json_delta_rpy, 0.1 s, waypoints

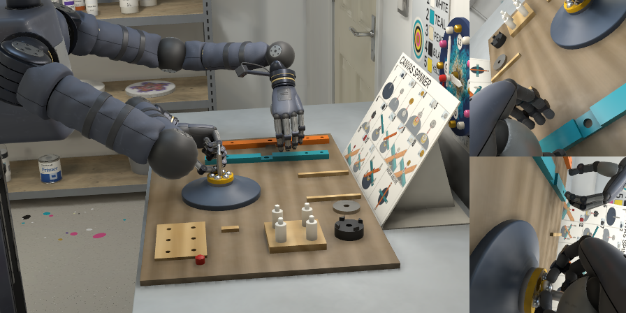R 441 -50 916, 51 -56 -65, 75 67 1, 4, tips 18 33 106, 18 59 107, 6 44 64, -10 43 57, -22 41 52. L 608 141 907, 4 0 -100, 4 100 0, 40, tips 15 -19 124, 21 -74 126, 4 -74 125, -12 -75 122, -27 -77 109. Base. Camera 409 -1687 1569, 4 93 -35, 100 -6 -4

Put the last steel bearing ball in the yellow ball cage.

{"right": {"position": {"x": -0.1, "y": 0.1, "z": -0.6}, "rotation": {"roll": -0.1, "pitch": 0.2, "yaw": 0.4}, "grip": 0.07, "thumb": {"thumb_x": -0.2, "thumb_y": -2.1, "thumb_z": 0.1}, "index": {"index_x": -0.1, "index_y": 2.4, "index_z": 0.1}, "middle": {"middle_x": 0.0, "middle_y": 0.1, "middle_z": 0.0}, "ring": {"ring_x": -0.3, "ring_y": -0.6, "ring_z": -0.1}, "little": {"little_x": 0.6, "little_y": -0.8, "little_z": 0.6}}, "left": {"position": {"x": 0.1, "y": 0.4, "z": 0.0}, "thumb": {"thumb_x": 0.1, "thumb_y": 0.3, "thumb_z": 0.0}, "index": {"index_x": 0.0, "index_y": -0.6, "index_z": 0.2}, "middle": {"middle_x": 0.0, "middle_y": -0.5, "middle_z": 0.1}, "ring": {"ring_x": 0.0, "ring_y": 0.2, "ring_z": 0.0}, "little": {"little_x": 0.1, "little_y": 0.2, "little_z": 0.0}}}
